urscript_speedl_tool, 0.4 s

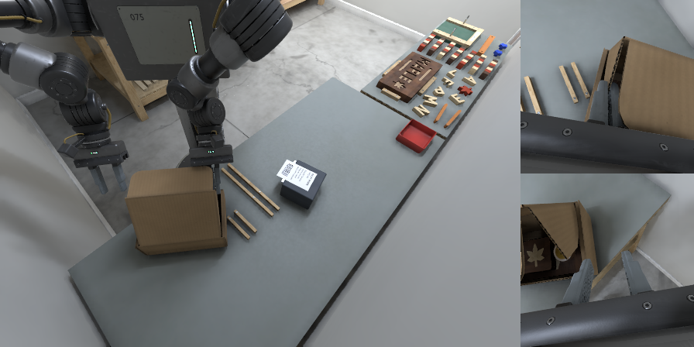R -375 575 310, 12 82 -56, -99 3 -17, 39. L -100 581 313, 11 66 -75, -98 -4 -17, 2. Base. Camera 1594, 3 84 54, 100 -4 0

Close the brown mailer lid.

speedl(in_tool([0.080, -0.005, -0.069, 0.66, -0.21, -1.09]), a=5) # right
rq_move(125) # right
speedl(in_tool([0.001, 0.001, -0.001, 0.00, 0.01, 0.00]), a=5) # left
rq_move(255) # left
set_base([0.000, 0.000, 0.000])
